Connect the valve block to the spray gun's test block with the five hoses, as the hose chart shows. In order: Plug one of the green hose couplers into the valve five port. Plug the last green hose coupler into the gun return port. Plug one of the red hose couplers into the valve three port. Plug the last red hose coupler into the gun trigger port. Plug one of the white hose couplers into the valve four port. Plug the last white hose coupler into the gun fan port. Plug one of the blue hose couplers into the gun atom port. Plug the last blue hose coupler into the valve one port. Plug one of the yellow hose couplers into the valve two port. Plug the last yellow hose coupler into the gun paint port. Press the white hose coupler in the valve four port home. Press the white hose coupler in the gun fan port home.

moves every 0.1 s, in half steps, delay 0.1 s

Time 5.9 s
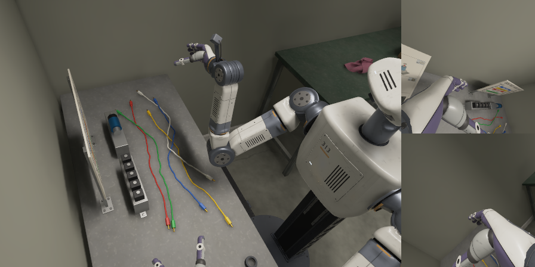C550 R502642456412535532535503593096t515488623i521606624m504606625r487607622l472604602e541707401 L507669296472523593585461536096t515512623i521394624m504394625r487393622l472396602e600707271

hold
R500494500 L500494500
R500480500e500480500 L500480500e500482500
R500464500e500464500 L500464500e500464500
R500452500e498452499 L502450501e498452499
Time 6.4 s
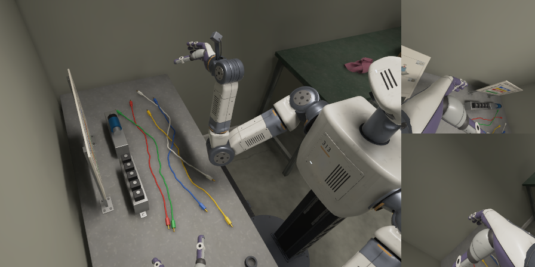C550 R502638456412535532535503593096t515488623i521606624m504606625r487607622l472604602e541702401 L506665296471523593585461536096t515512623i521394624m504394625r487393622l472396602e600704271

R502448501e494448499 L502448501e497452498
R500452500e497454501 L500454500e498456499
R498462499e504462500 L498464499e502460501
R498478499e512476500 L500476500e505470503
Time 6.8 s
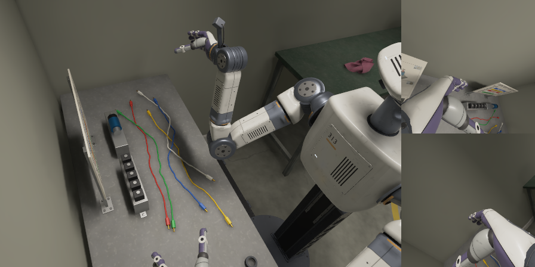C550 R502628456412535532535503593096t515488623i521606624m504606625r487607622l472604602e540693401 L507655296472523593585461536096t515512623i521394624m504394625r487393622l472396602e600694271

hold
hold
R500500500
hold
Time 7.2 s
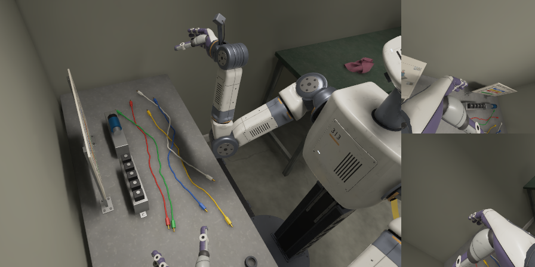C550 R502627456412535532535503594096t515488623i521606624m504606625r487607622l472604602e541692400 L507654296472523593585461536096t515512623i521394624m504394625r487393622l472396602e600692271

hold
hold
Li499500500m500505500r500501500
Li497500500m500529496r500518501l500505503
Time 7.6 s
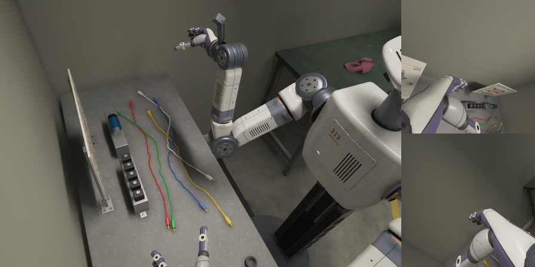C550 R502627456412535532535503593096t515488623i521606624m504606625r487607622l472604602e541692400 L507654296472523593585461536096t515512623i521394624m504395625r487393622l472396602e600692271

Li495500500m501554477r501547490l503533506
Li495500500m502554460r502563461l507560489
Lm502533455r502546449l507559460
L500500500m501511470r501520456l502532454
